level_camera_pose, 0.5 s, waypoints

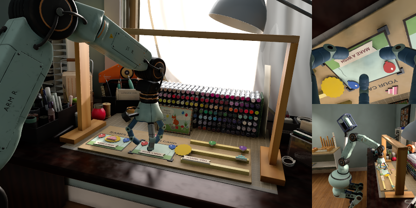R -13 369 797, 0 100 0, -23 0 97, 55, tips 0 -35 137, 30 18 137, -31 18 137. Base. Camera 408, 1 28 96, 100 -4 0
R497592449500600500477500597055t500500500i500500500m500500500 B500500500

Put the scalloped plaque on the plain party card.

R526588451500600500459500591055
